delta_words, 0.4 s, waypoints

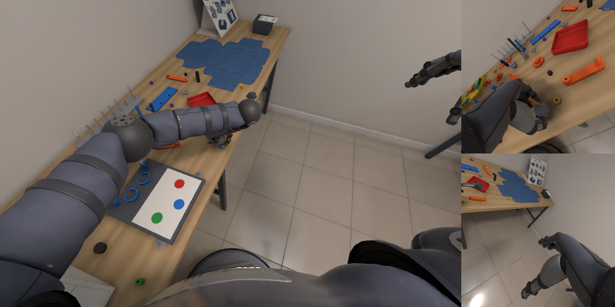R 429 266 320, 0 100 0, -14 0 99, 96, tips 15 -12 123, 21 106 124, 4 106 125, -13 107 122, -28 104 102. L -42 566 442, 0 100 0, 94 0 -35, 24, tips 15 -20 124, 15 -74 125, 6 -43 74, -10 -40 66, -21 -39 60. Base. Camera 1395, 0 83 56, 100 0 0

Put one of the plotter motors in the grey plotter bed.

R left 1 up 1t500500500 L right 0 tipaway 0 close 8t500496500i500508500m500500500r500500501l500500501 B500500500
